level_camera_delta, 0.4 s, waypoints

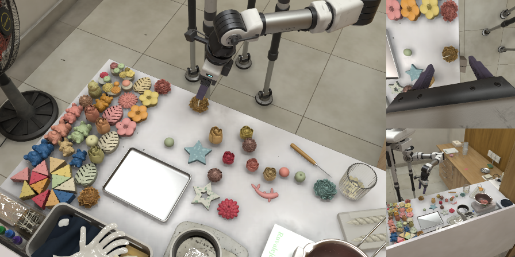R 19 821 669, -24 97 7, 31 1 95, 84. Camera 1681, -2 85 53, 100 2 0

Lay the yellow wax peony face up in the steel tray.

R491570502502489502500
